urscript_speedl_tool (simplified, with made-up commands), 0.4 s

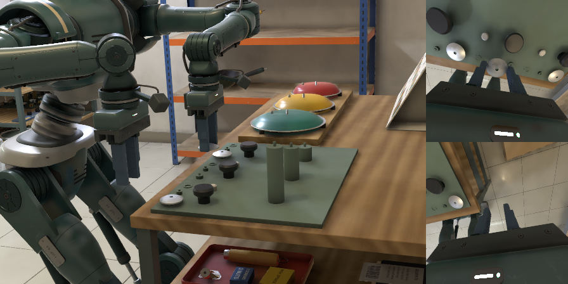R -166 347 1036, 0 100 -1, -36 0 -93, 29. L -31 385 1338, 0 100 -1, -31 -1 -95, 45. Base. Camera 461, -2 28 96, 100 6 0

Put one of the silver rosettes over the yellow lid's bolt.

right: speedl(in_tool([0.000, 0.000, 0.000, 0.00, 0.00, 0.00]), a=5)
right: rq_move(187)
left: speedl(in_tool([0.056, -0.257, -0.040, 0.00, 0.00, -0.18]), a=5)
left: rq_move(169)
set_base([0.000, 0.000, 0.000])
